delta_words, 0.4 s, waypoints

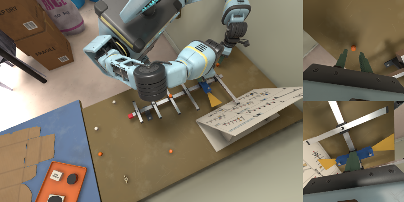R 204 642 411, 1 100 0, -28 0 96, 0. L 380 714 601, 0 100 0, -45 0 -89, 36. Base. Camera 779, -8 91 41, 100 9 0

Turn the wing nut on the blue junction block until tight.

R right 35 away 21 ccw 9 L right 0 B500500500
